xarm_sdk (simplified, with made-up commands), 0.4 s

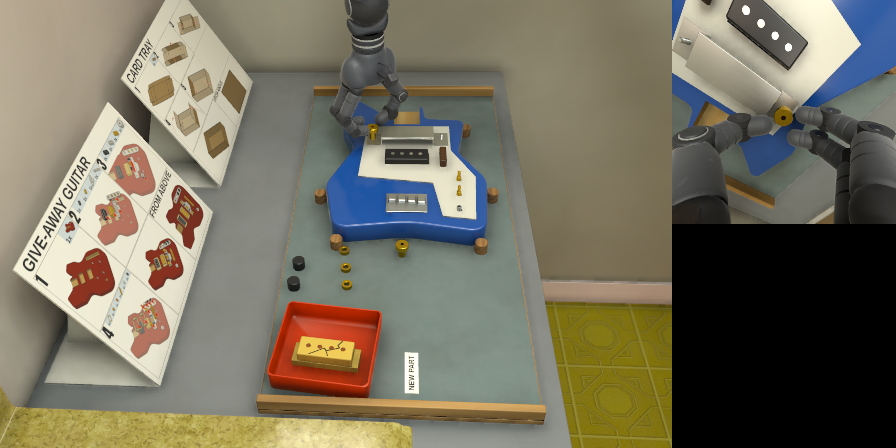R 888 -380 81, -1 0 -100, 64 77 0, 21, tips 0 -25 159, 15 22 161, -15 15 158. Base. Camera 490 762 911, 29 -68 -67, -93 -35 -5
arm.set_servo_cartesian([888.2, -380.3, 81.4, -179.7, -0.3, 140.0])
arm.set_gripper_position(117)
arm.move_thumb(0.0, -24.8, 159.0)
arm.move_index(15.2, 22.3, 160.6)
arm.move_middle(-15.2, 15.0, 158.3)
base.move(0.0, 0.0, 0.0)

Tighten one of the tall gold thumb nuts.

arm.set_servo_cartesian([889.4, -374.3, 82.3, -179.9, -0.4, 185.8])
arm.move_thumb(0.0, -23.3, 158.7)
arm.move_index(15.2, 21.0, 160.5)
arm.move_middle(-15.2, 20.3, 159.4)
base.move(-0.1, 0.0, 0.0)
